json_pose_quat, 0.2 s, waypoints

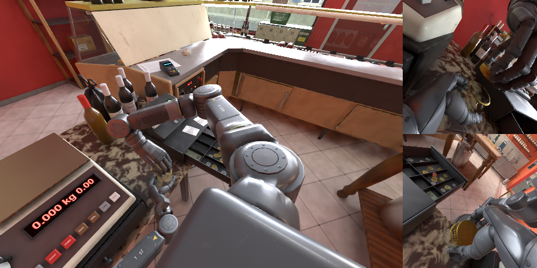R 361 -285 140, 0 0 -100, -99 -16 0, 60, tips 15 8 125, 21 83 125, 4 82 125, -12 75 122, -28 76 109. L 352 -285 51, 26 -93 -24, -96 -27 -1, 74, tips 15 -3 125, 22 -95 127, 4 -89 125, -12 -91 122, -28 -92 108. Camera 58 -73 673, 34 -62 -71, -86 -52 4
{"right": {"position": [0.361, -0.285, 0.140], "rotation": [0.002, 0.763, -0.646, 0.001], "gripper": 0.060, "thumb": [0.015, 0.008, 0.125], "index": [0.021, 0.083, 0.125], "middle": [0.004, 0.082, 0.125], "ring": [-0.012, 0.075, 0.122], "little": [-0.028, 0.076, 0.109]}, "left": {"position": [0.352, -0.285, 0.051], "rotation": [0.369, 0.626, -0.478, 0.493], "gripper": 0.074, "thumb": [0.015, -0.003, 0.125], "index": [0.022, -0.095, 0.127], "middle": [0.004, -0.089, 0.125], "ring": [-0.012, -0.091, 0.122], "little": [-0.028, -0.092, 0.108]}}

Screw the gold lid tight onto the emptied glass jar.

{"right": {"position": [0.354, -0.286, 0.134], "rotation": [0.001, 0.792, -0.610, 0.001], "gripper": 0.045, "thumb": [0.018, 0.046, 0.117], "index": [0.020, 0.059, 0.121], "middle": [0.005, 0.067, 0.122], "ring": [-0.012, 0.074, 0.121], "little": [-0.028, 0.075, 0.109]}, "left": {"position": [0.353, -0.284, 0.049], "rotation": [0.369, 0.628, -0.478, 0.492], "gripper": 0.059, "thumb": [0.016, -0.042, 0.119], "index": [0.021, -0.082, 0.128], "middle": [0.004, -0.076, 0.124], "little": [-0.028, -0.093, 0.108]}}
